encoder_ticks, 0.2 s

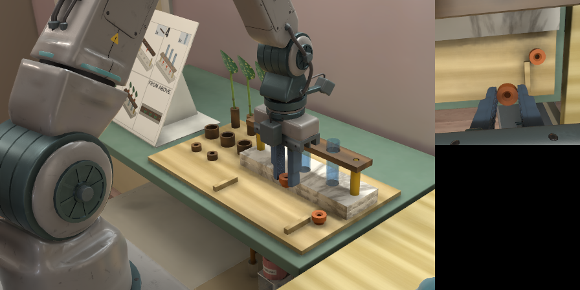R joints -12 35 -2 116 3 29 8, 506 81 100, 0 1 -100, -2 -100 -1, 25. Torso joints 569. Camera -136 -553 624, 55 70 -45, 77 -64 -7
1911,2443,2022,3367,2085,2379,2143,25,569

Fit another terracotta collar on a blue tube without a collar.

1923,2438,2018,3269,2080,2484,2134,0,569
